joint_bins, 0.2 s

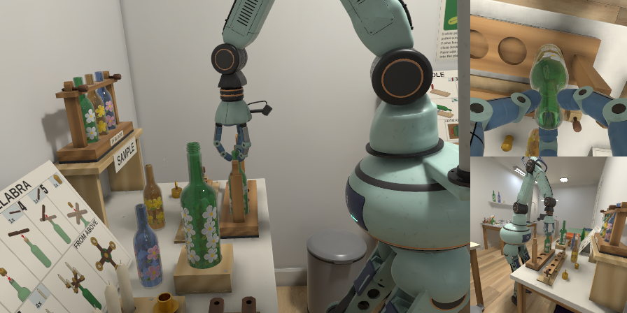R joints 14 16 127 3 30 -87, 356 -94 197, 1 0 -100, 34 94 0, 17, tips 0 -16 146, 15 9 145, -14 7 146. Torso joints 290. Base. Camera 299 873 507, 6 -95 -31, -100 -4 -6

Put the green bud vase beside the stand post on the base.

128 130 128 128 126 128 4 128 128 128 128 128 128 128 128 128 128 128 128 128
